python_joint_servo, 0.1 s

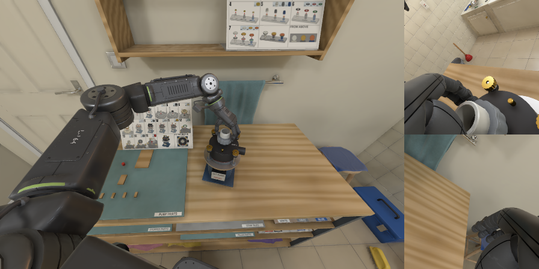R joints 28 104 -3 120 96 -72 30, 419 -385 383, 0 0 -100, 100 0 0, 81, tips 13 -10 103, 18 89 104, 3 90 105, -11 90 102, -24 88 86. L joints 98 31 -97 78 129 -69 -61, 539 61 255, 0 2 -100, 20 98 2, 52, tips 14 -8 105, 20 -73 105, 5 -72 105, -8 -36 48, -18 -35 43. Torso joints 719. Base. Head 18 42. Camera 132 24 616, 71 23 -67, 31 -95 0
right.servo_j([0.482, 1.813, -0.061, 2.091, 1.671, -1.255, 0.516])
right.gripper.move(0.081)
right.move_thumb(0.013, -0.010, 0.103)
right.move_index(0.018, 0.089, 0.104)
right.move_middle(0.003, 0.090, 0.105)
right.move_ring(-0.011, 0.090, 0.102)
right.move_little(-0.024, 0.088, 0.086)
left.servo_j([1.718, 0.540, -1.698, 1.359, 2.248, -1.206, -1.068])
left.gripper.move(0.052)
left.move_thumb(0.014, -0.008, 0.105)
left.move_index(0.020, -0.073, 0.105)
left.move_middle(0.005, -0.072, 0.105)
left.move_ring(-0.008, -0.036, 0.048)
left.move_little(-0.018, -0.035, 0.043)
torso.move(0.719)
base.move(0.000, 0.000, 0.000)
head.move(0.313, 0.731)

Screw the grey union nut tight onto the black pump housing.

right.servo_j([0.483, 1.813, -0.061, 2.091, 1.673, -1.256, 0.516])
left.servo_j([1.679, 0.478, -1.652, 1.242, 2.295, -1.358, -1.281])
left.gripper.move(0.037)
left.move_thumb(0.012, -0.021, 0.103)
left.move_index(0.020, -0.066, 0.105)
left.move_middle(0.005, -0.065, 0.105)
left.move_ring(-0.008, -0.036, 0.047)
